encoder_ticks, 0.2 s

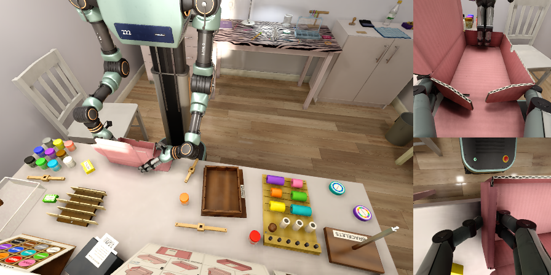R joints -10 -2 98 9 -88 -90, 359 -180 21, 0 19 -98, 1 98 19, 3, tips 0 -5 142, 12 16 146, -12 15 146. L joints 2 -2 61 65 -80 -26, 367 4 24, -4 -91 -41, -100 4 0, 126, tips 0 74 146, 12 -78 144, -12 -78 145. Torso joints 805. Base. Camera 905 373 817, -66 -10 -74, -16 99 1
1933,2022,3162,2150,1050,1020,3,0,-5,142,12,16,146,-12,15,146,2067,2022,2737,2791,1141,1753,126,0,74,146,12,-78,144,-12,-78,145,805,0,0,2048

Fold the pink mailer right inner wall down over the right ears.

1932,1977,3166,2049,1046,1016,0,0,13,131,12,3,143,-12,3,142,2065,2020,2739,2790,1145,1755,126,0,71,147,12,-76,145,-12,-79,145,805,0,0,2048
